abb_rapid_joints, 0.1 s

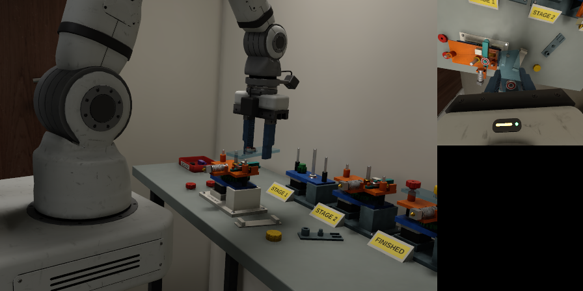R joints -3 14 128 0 38 -2, 449 18 147, -1 0 -100, 8 -100 0, 41. Torso joints 471. Base. Camera -233 -660 349, 63 75 -20, 77 -64 5
MoveAbsJ [-2.6,14.3,128.0,0.2,38.1,-2.0], vmax, fine, tool0;
g_MoveTo 40.8;
Set_torso [471.1];
Set_base [0.0,0.0,0.0];

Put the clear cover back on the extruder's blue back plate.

MoveAbsJ [-6.8,13.8,125.7,-0.1,41.0,-17.9], vmax, fine, tool0;
g_MoveTo 30.9;
